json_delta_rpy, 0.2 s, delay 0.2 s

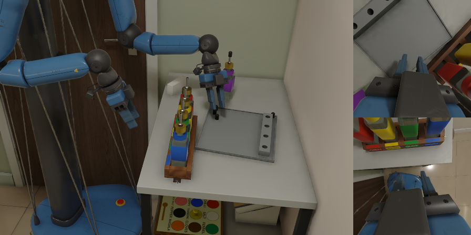R 311 -131 130, 40 14 -90, 32 -95 0, 45. L 531 129 87, 30 -30 -91, -70 -71 0, 28. Base. Camera 771 -1067 807, -26 80 -54, 94 33 2

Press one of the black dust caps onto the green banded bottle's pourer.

{"left": {"position": {"x": -0.6, "y": 4.3, "z": -5.7}, "rotation": {"roll": 0.0, "pitch": -0.2, "yaw": 0.3}}}
